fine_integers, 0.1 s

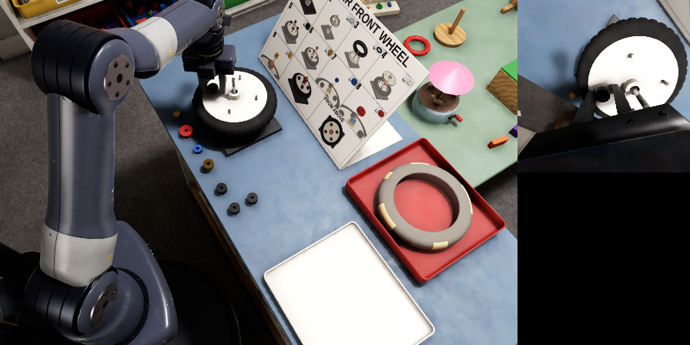R 479 332 102, -1 0 -100, 81 -59 -1, 34. Base. Camera 249 -266 843, 24 41 -88, 86 -51 0
47905,33196,10158,-27965,-14238,115,3367,0,0,0

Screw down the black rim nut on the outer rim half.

47881,33245,10172,-24494,-19646,142,3367,-1,12,4
